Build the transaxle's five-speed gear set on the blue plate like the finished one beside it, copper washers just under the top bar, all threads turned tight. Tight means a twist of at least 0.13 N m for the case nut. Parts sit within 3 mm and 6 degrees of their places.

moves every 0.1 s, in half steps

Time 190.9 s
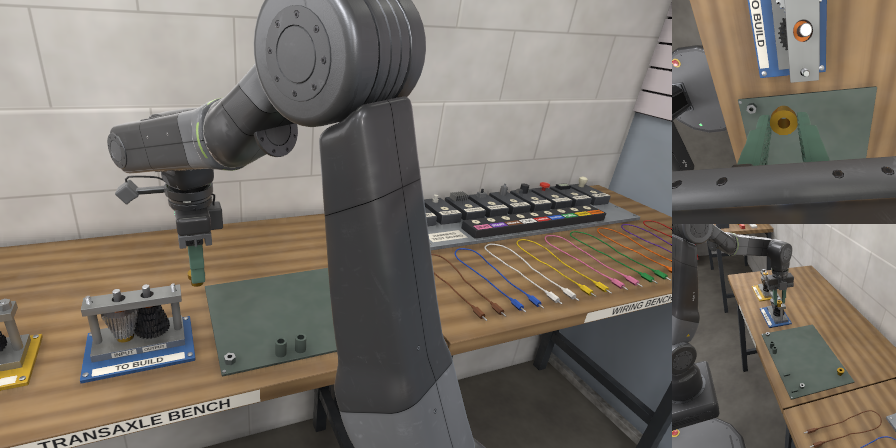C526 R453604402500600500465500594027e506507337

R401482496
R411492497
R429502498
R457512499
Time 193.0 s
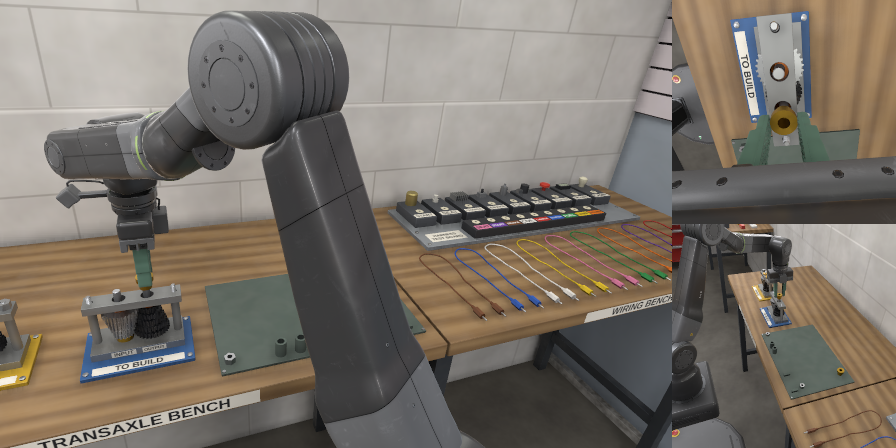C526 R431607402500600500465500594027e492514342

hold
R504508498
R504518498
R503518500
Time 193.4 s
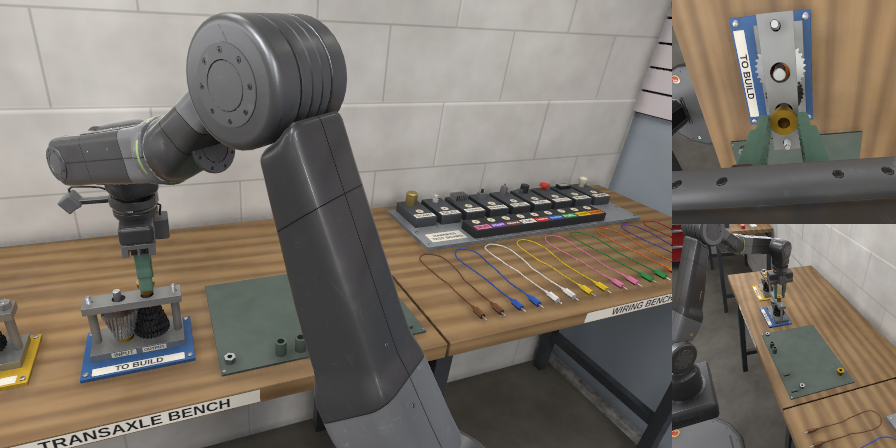C526 R431610402500600500465500594027e492514342

R501510499
R503504497
hold
hold
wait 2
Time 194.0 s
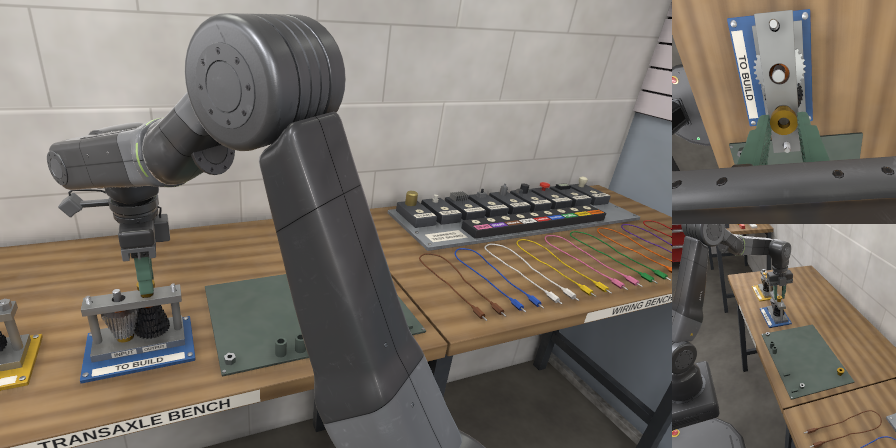C526 R431611402500600500465500594027e491514342

R504502496
hold
hold
R503498500
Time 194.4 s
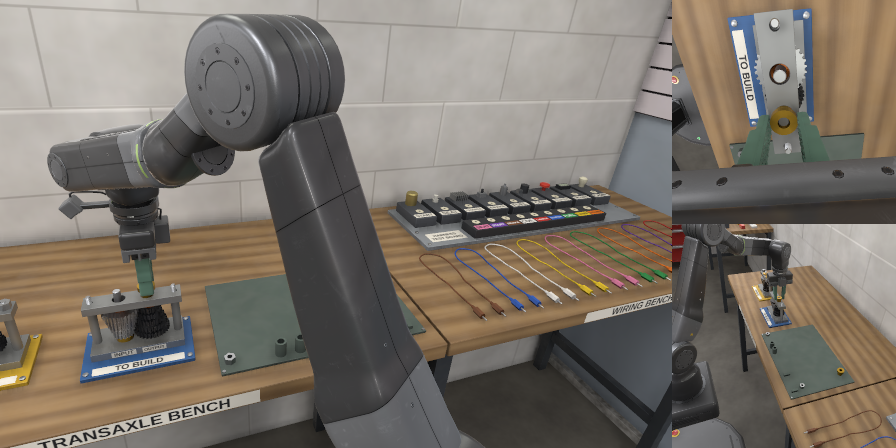C526 R431611401500600500465500594027e491514342

hold
hold
R501496499
hold
hold
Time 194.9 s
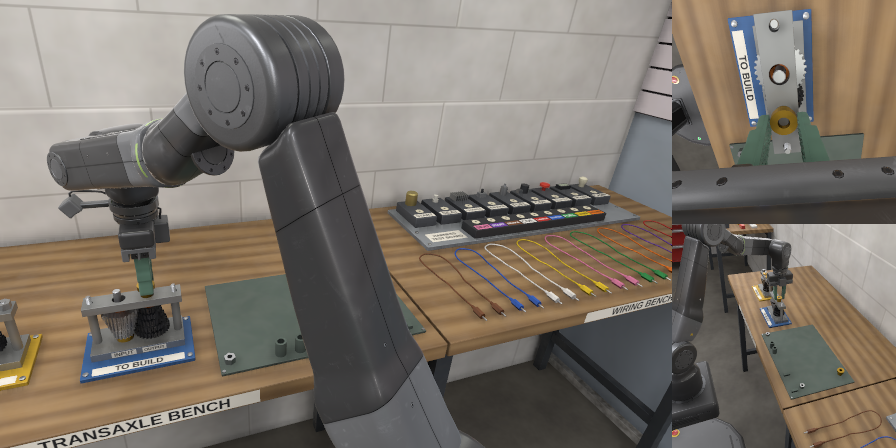C526 R431611402500600500465500594027e491514342

hold
R503510500
R503520500
R503514500
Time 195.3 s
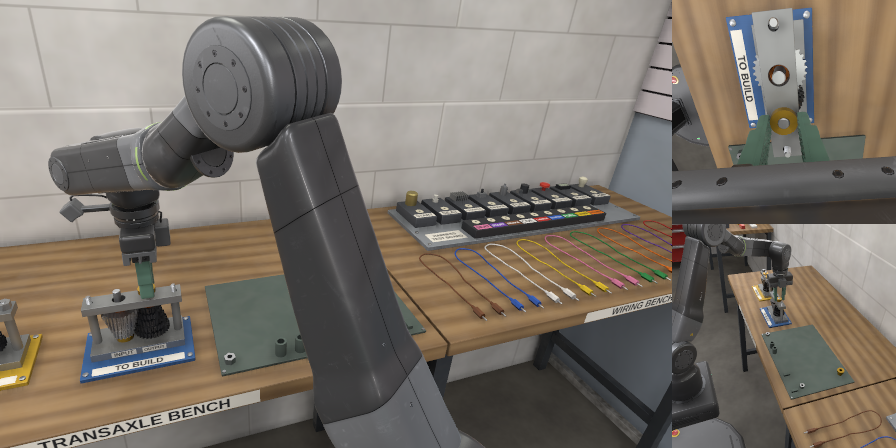C526 R431614402500600500465500594027e490515343

hold
R503498497
hold
hold
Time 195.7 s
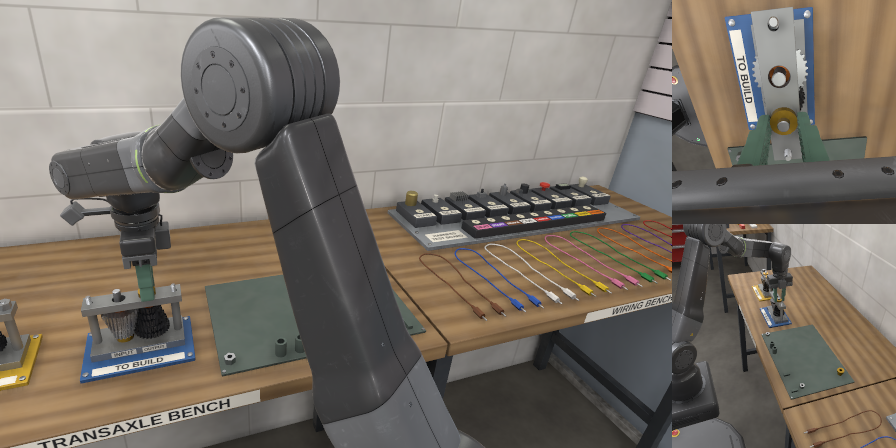C526 R431614402500600500465500594027e490515343

hold
R503498500500500500511
hold
hold
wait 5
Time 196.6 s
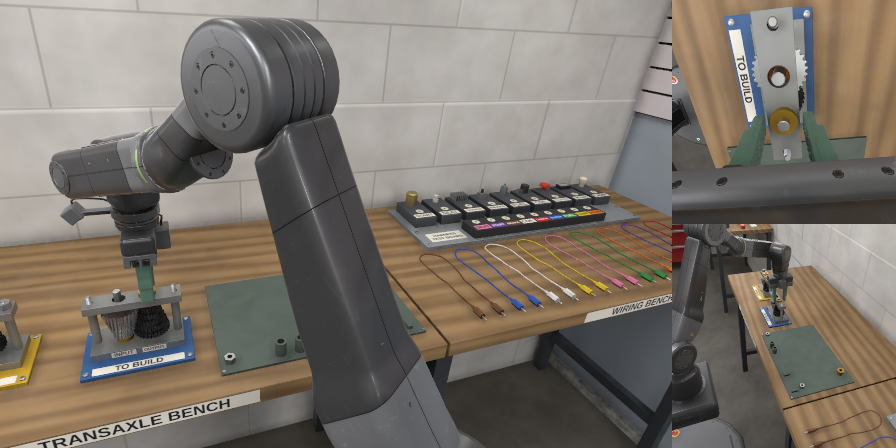C526 R431614402500600500465500594038e490515343

R506482500
R512466505
R528462517
R547470529
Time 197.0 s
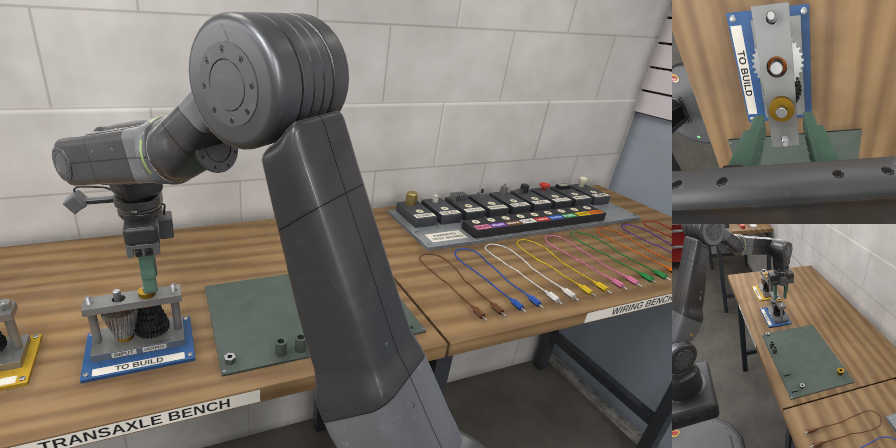C526 R433609403500600500465500594038e493514342

R569482544
R585494556
R591500561
R591506561500498500503
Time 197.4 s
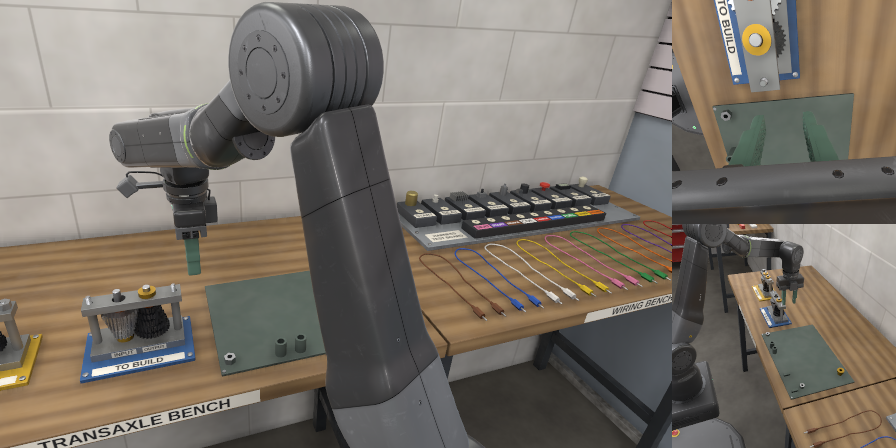C526 R450607415500600500465500594038e500512346

R590512558
R590514558501500499500
R588516558
R588518558
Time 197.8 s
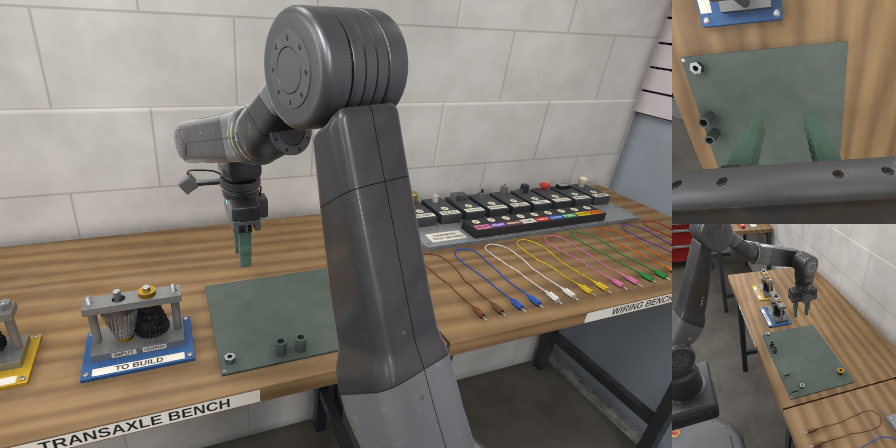C526 R469610428500600500465500593041e505512352

R588518558
R588520558
R588522558
R588524558
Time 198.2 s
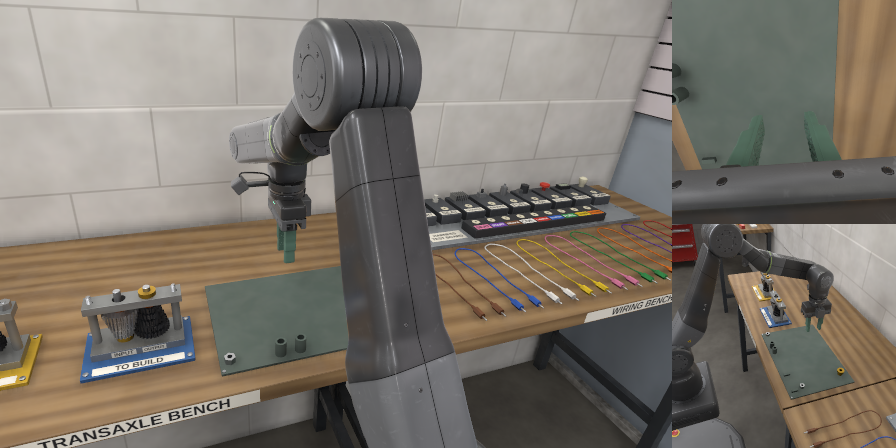C526 R488615441500600500464500593041e510515361

R586526557
R586528557
R585530556
R583530557
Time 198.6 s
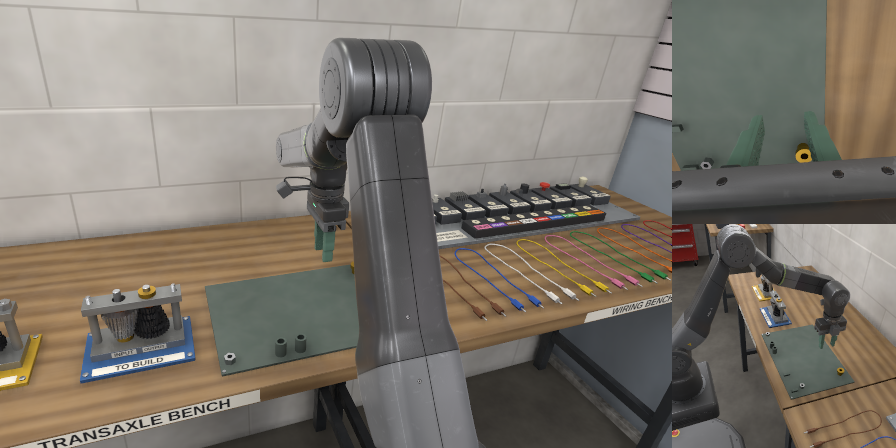C526 R506621454500600500464500593041e516520372

R582534556
R577536552
R558534537
R538528524
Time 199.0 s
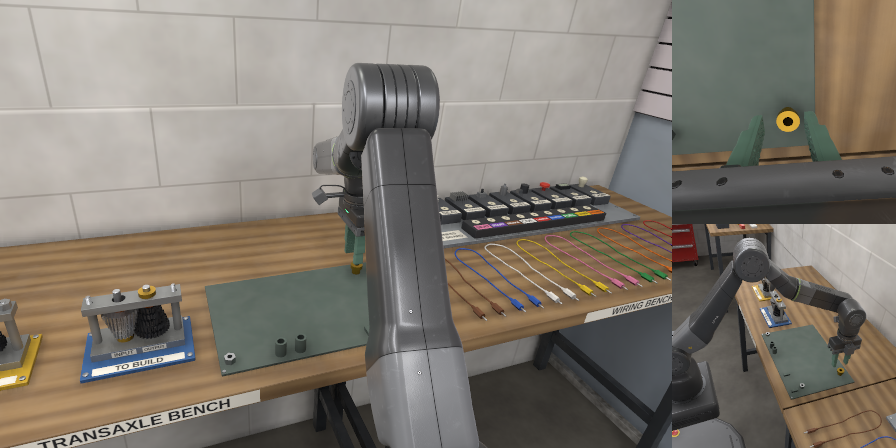C526 R522629465500600499465500593041e522527383

R517514511
hold
hold
hold
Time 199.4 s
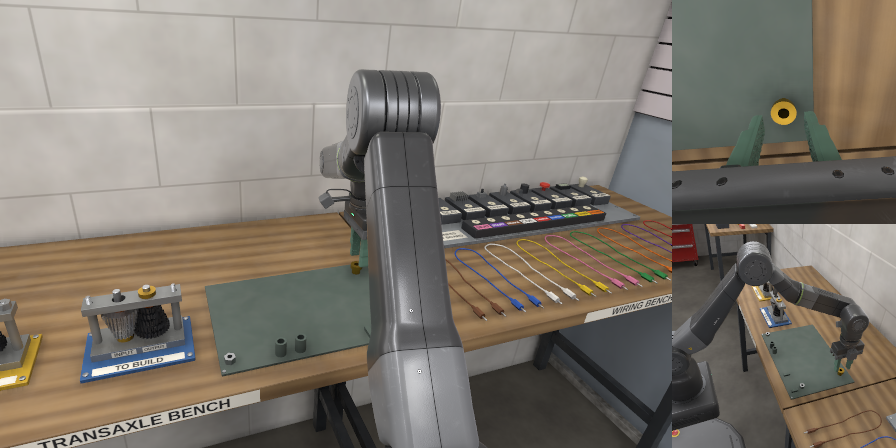C526 R524631466500600500465500593041e522529384

hold
hold
R497500497
R496500496
hold
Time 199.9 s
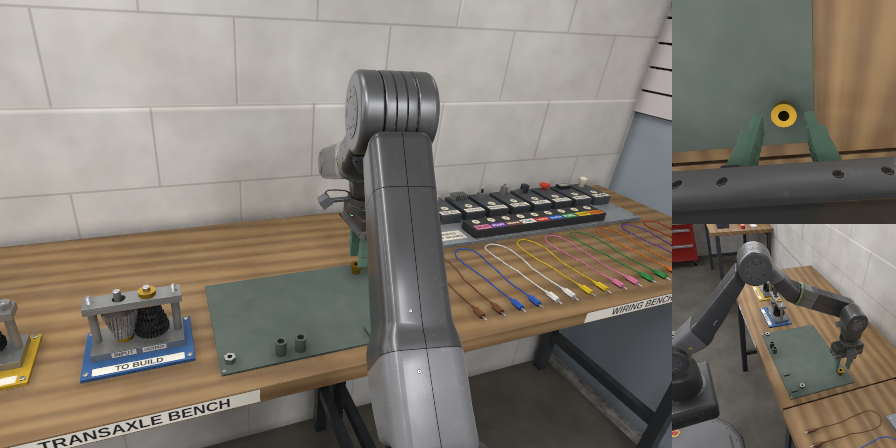C526 R524631466500600500465500593041e522529384

hold
hold
R499506499
R497514497
R496518496
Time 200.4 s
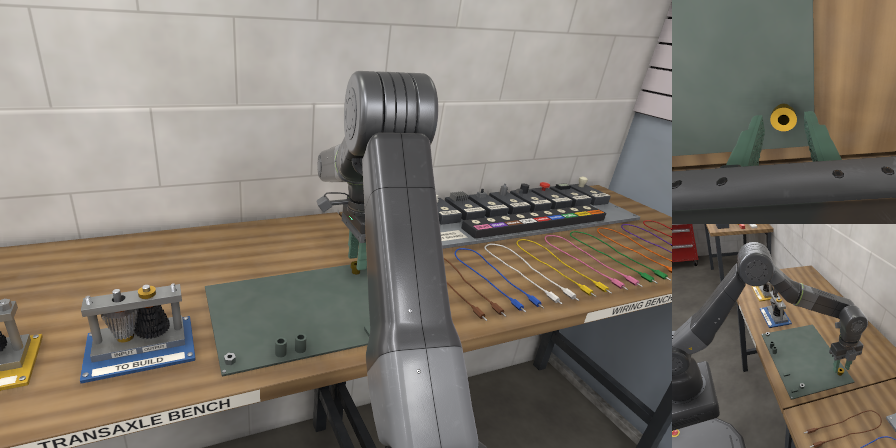C526 R523633466500600500465500593041e522529385

R498516496
R500510497
hold
hold
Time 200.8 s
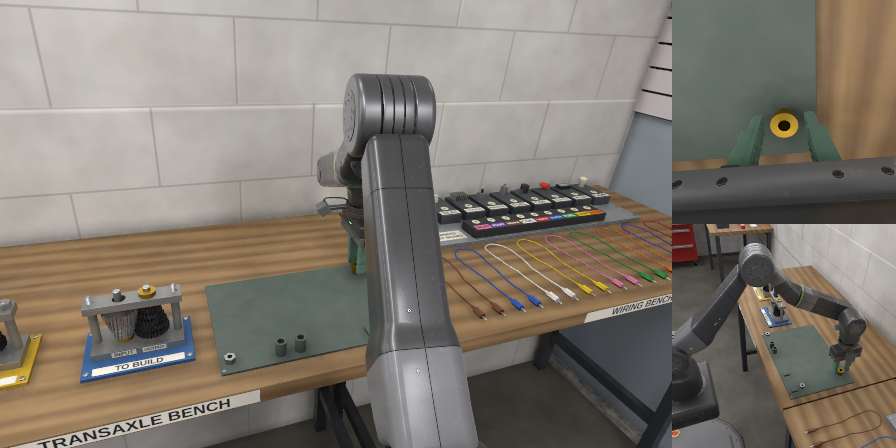C526 R523636466500600500465500593041e522530386

R500498497501500501460
hold
R501498499500500500500
hold
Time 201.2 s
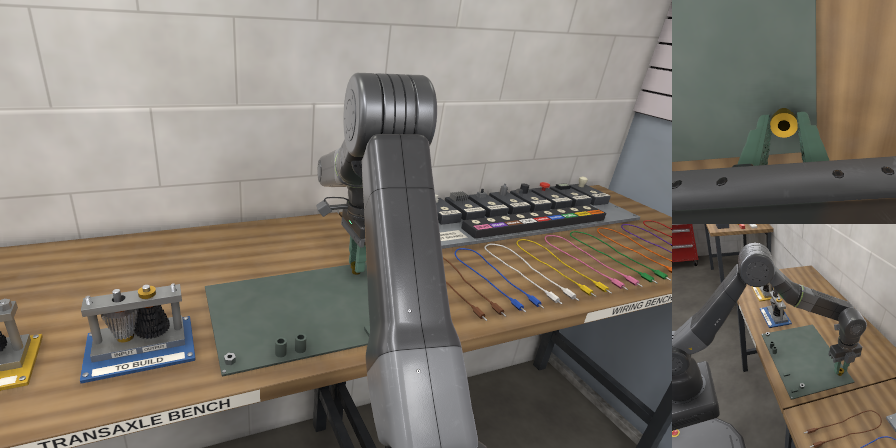C526 R523635466500600500465500593026e522530386

hold
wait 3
R497482497
R491464492
R472456480
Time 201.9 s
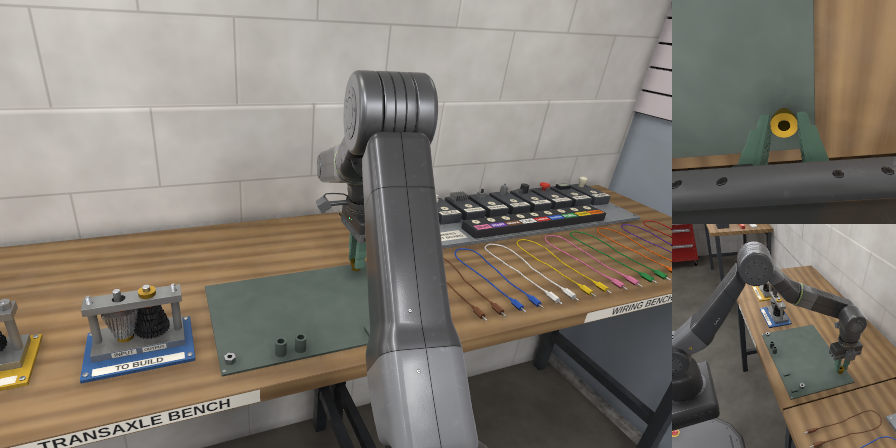C526 R523632465500600500465500593026e522528384

R450458466
R428458451
R417458443
R412462439
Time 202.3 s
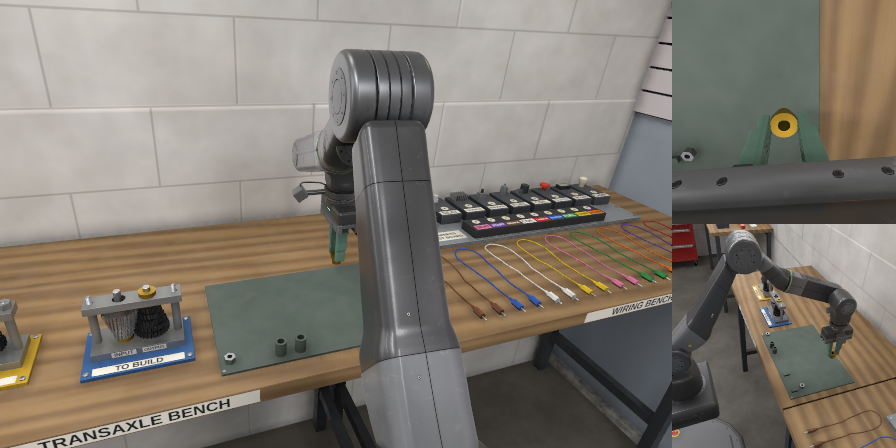C526 R509623456500600501464500593026e517521374

R411466440
R409468439
R411470438
R411470438
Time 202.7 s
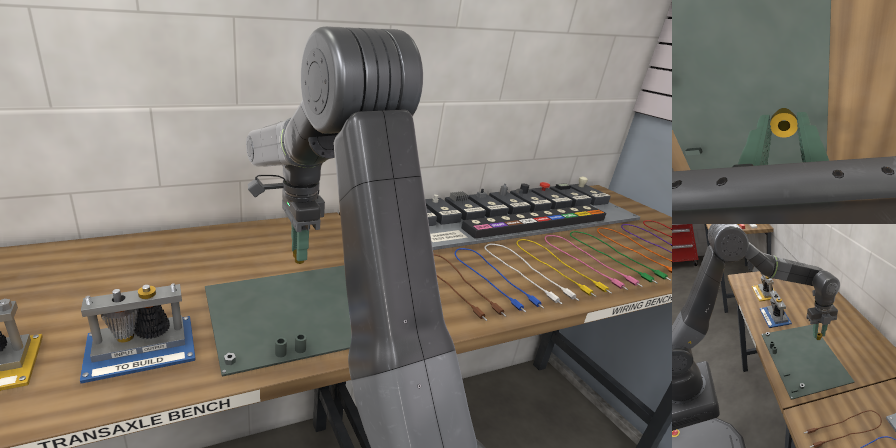C526 R489617443500600500465500593026e510516363

R411472440
R411474440
R411474438
R411474438
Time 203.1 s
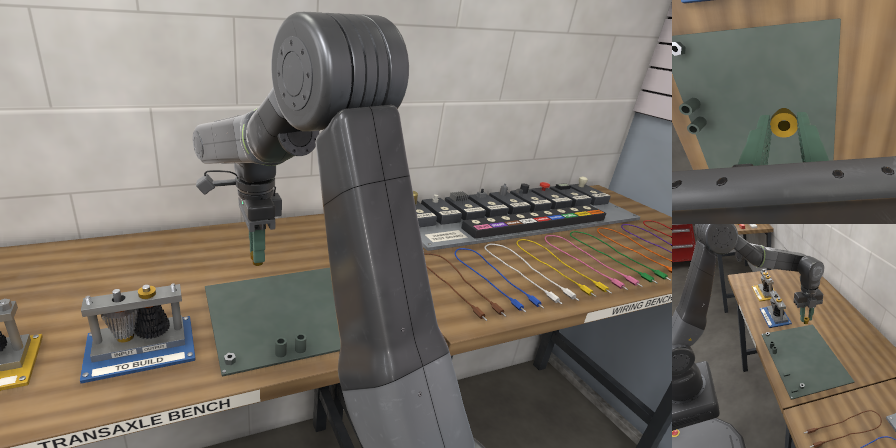C526 R470611430500600500465500594026e505513354

R411476438
R409478439
R409478439
R409478439
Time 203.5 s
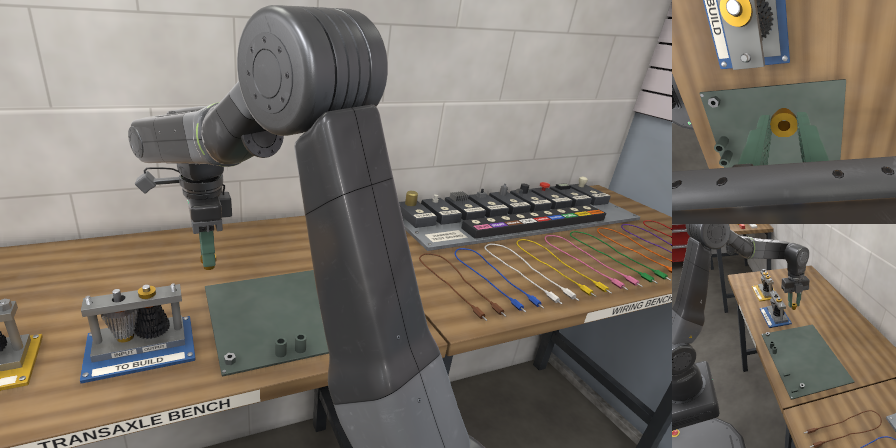C526 R450606417500600500465500594026e499512347

R411480438
R411482438
R412486439
R418492444
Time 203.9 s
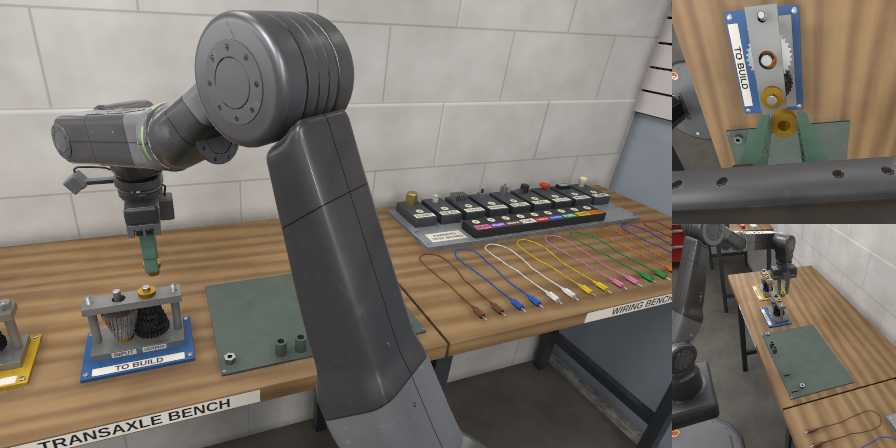C526 R430603404500600500465500594026e492514342

R433498452
R460508469
R484516485
hold
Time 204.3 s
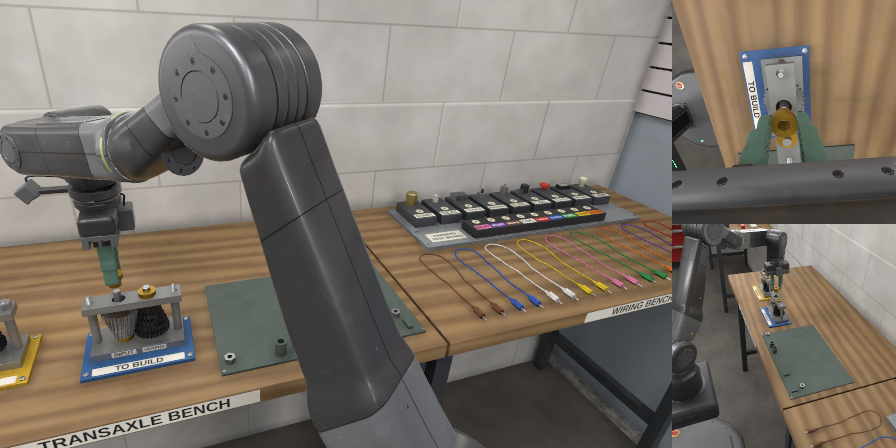C526 R420605397500600500465500594026e487516340

R501502499
hold
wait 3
R506496500
hold
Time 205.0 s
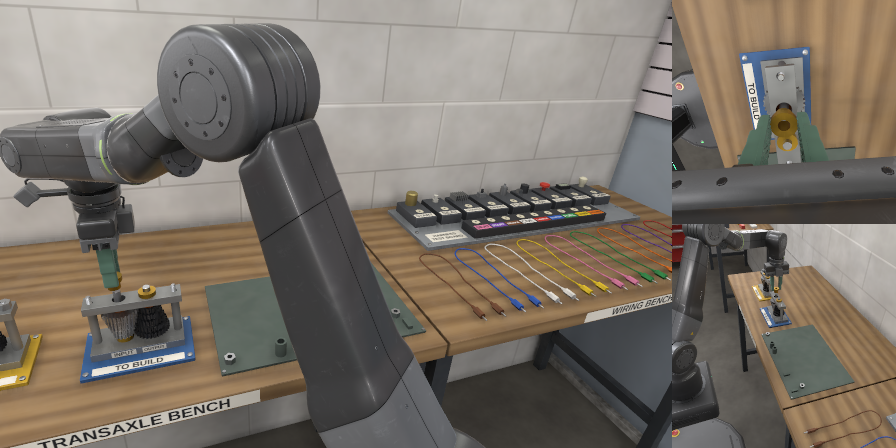C526 R420605397500600500465500593026e486516340

R506498500
hold
hold
R503506500
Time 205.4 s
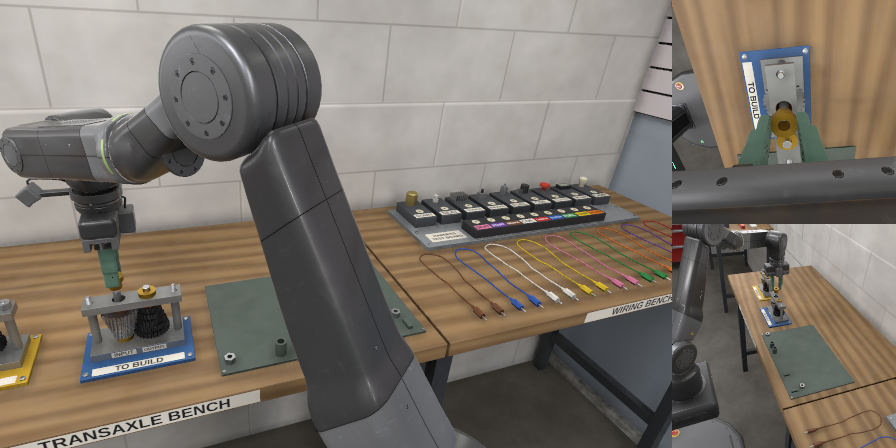C526 R420605397500600500465500593026e487516340

R503514500
hold
R503502497
R503498497
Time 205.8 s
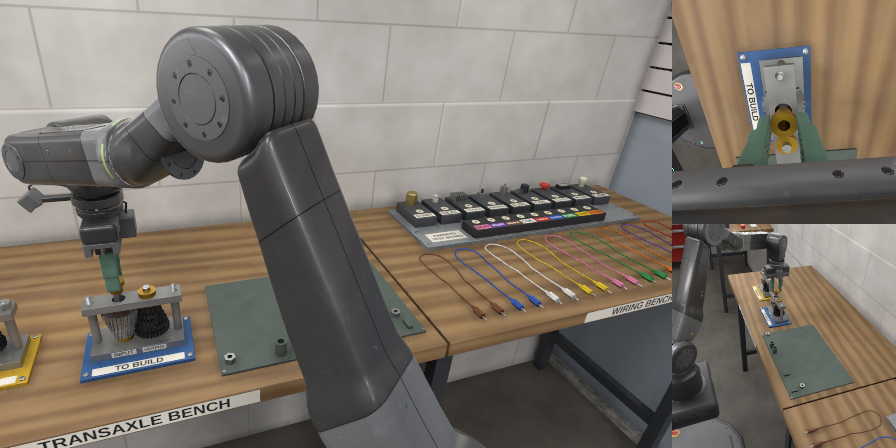C526 R420608397500600500465500594026e486516341

hold
R503498500
R506508500
R506516500
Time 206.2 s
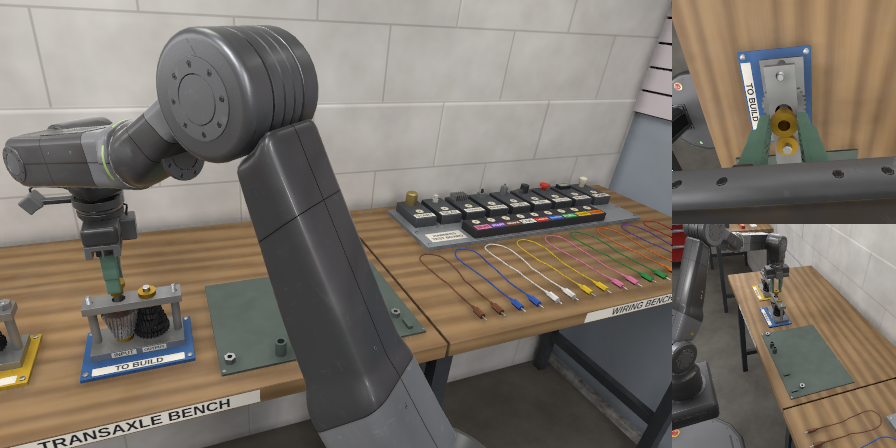C526 R420609397500600500464500593026e486517341

R504516498
R504512498
hold
hold
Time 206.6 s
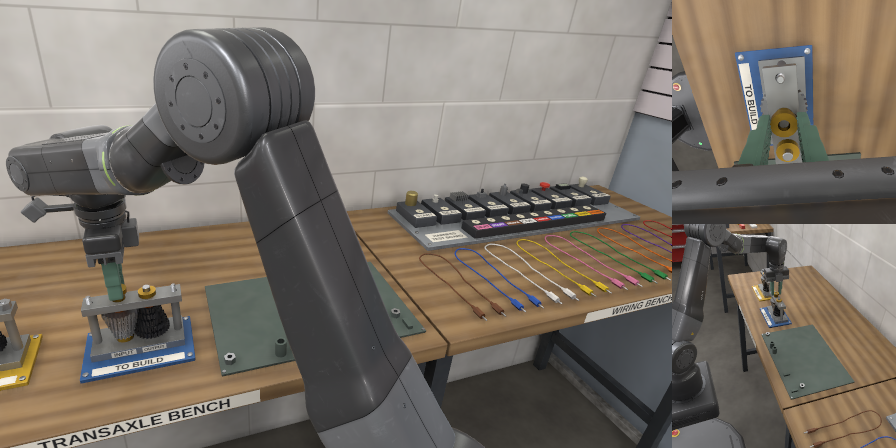C526 R420611397500600500465500593026e485517341

hold
R503510500
R503518500
R503514500
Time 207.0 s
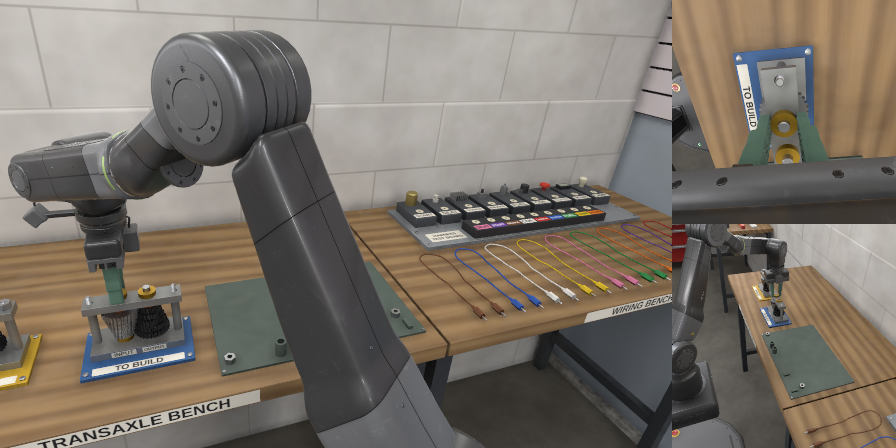C526 R420614398500600500465500593026e484518342

hold
R504498498
hold
R503498497500500500512
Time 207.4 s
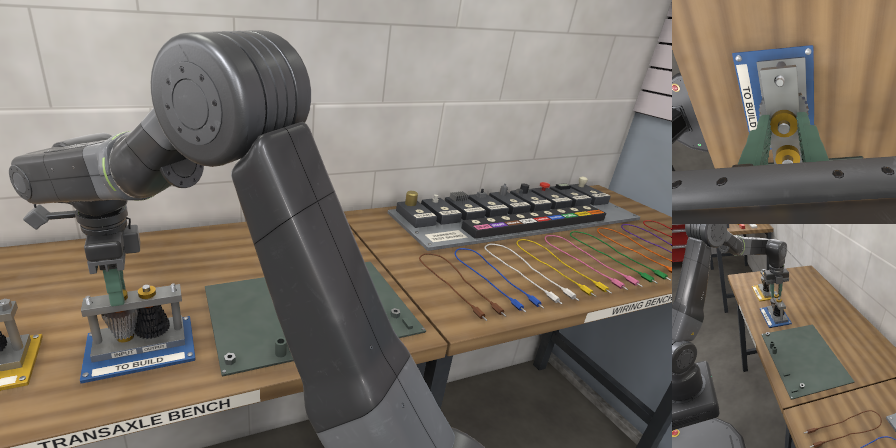C526 R420614398500600500465500593026e484518342

hold
hold
R503498500
hold
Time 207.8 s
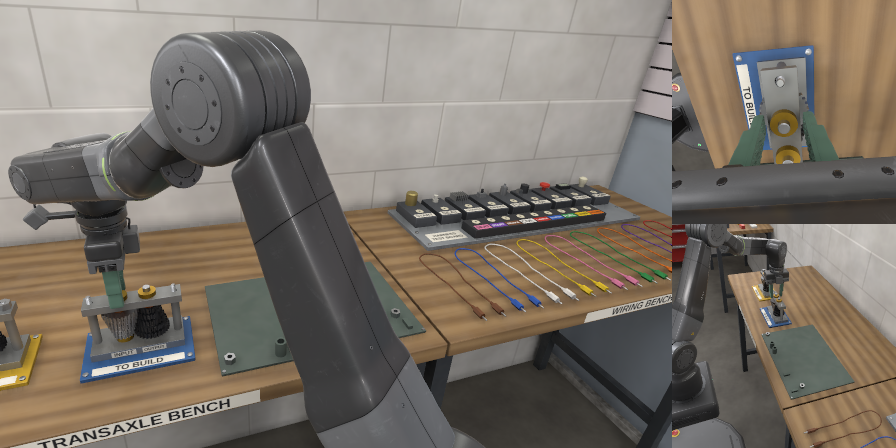C526 R420614397500600500465500593038e484518342

hold
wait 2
R504478498500498500500
R507458498500496500500
R517446496500490500500
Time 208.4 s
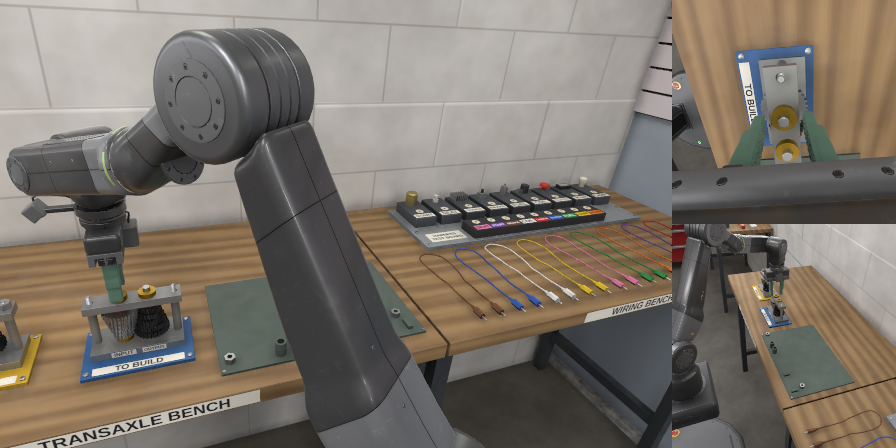C526 R421610397500600500463500593038e486517341

R529450494500486500500
R545464492500484500500
R560486490500480500491
R577508489500474500500
